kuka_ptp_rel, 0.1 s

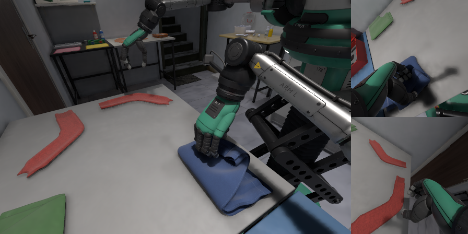R joints 99 51 -95 92 69 -56 38, 618 -202 299, 0 0 -100, 98 18 0, 44, tips 15 17 124, 21 76 125, 4 77 125, -12 77 122, -28 78 109. L joints 31 47 -44 134 35 -107 85, 355 150 189, -29 -16 -94, -84 -44 33, 42, tips 15 -18 124, 21 -76 125, 4 -76 125, -13 -76 122, -28 -78 109. Torso joints 245. Base. Camera 450 467 487, 2 -82 -57, -100 1 -5

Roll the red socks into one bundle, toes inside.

R: GRIP(44.2)
L: PTP_REL {A1 -0.12, A2 -0.27, A3 -0.03, A4 0.18, A5 0.29, A6 -0.35, A7 0.31}
L: GRIP(42.3)
